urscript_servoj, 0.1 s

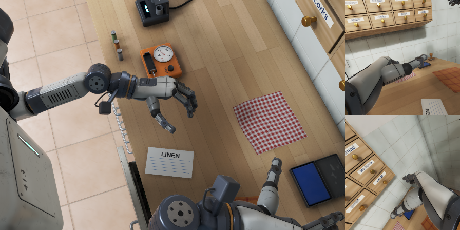R joints 131 56 -124 135 -146 80 0, 506 -180 406, 83 41 -37, 43 -90 -4, 96, tips 15 -12 123, 21 106 124, 4 106 125, -13 107 122, -28 104 102. L joints -20 13 4 125 53 -38 -11, 412 111 141, 43 -54 -72, -85 2 -53, 10, tips 100 -46 83, 21 -67 125, 4 -74 125, -13 -68 122, -27 -76 109. Torso joints 685. Camera 268 -234 981, 13 39 -91, 95 -32 0
servoj([2.2914, 0.9784, -2.1701, 2.3620, -2.5554, 1.3897, -0.0002]) # right
rq_move(0) # right
set_thumb([0.015, -0.012, 0.123]) # right
set_index([0.021, 0.106, 0.124]) # right
set_middle([0.004, 0.106, 0.125]) # right
set_ring([-0.013, 0.107, 0.122]) # right
set_little([-0.028, 0.104, 0.102]) # right
servoj([-0.3551, 0.2233, 0.0707, 2.1845, 0.9206, -0.6555, -0.1893]) # left
rq_move(228) # left
set_thumb([0.100, -0.046, 0.083]) # left
set_index([0.021, -0.067, 0.125]) # left
set_middle([0.004, -0.074, 0.125]) # left
set_ring([-0.013, -0.068, 0.122]) # left
set_little([-0.027, -0.076, 0.109]) # left
set_torso([0.685])

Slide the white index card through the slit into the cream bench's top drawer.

servoj([2.2917, 0.9797, -2.1704, 2.3619, -2.5557, 1.3883, -0.0014]) # right
servoj([-0.3882, 0.2099, -0.1063, 2.0945, 0.8327, -0.4514, -0.3769]) # left
set_ring([-0.013, -0.067, 0.122]) # left
